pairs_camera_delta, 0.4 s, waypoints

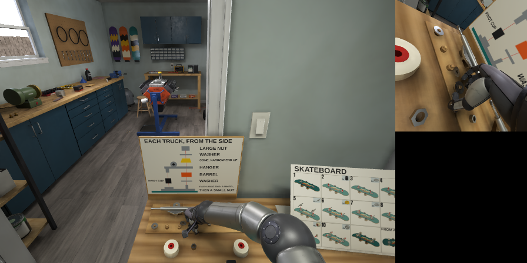R -27 387 727, 0 90 43, -50 -37 78, 23, tips 13 15 91, 14 64 92, 6 37 63, -9 33 55. Base. Head 0 25. Camera 675, 0 -90 -43

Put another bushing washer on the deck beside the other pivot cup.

position x=+1 y=+0 z=-1 grip=-4 thumb thumb_x=+0 thumb_y=+4 thumb_z=+0 index index_x=+0 index_y=-5 index_z=+0 middle middle_x=+0 middle_y=+0 middle_z=+1 ring ring_x=+0 ring_y=+0 ring_z=+0 | base forward=+0 left=+0 turn_left=+0.0
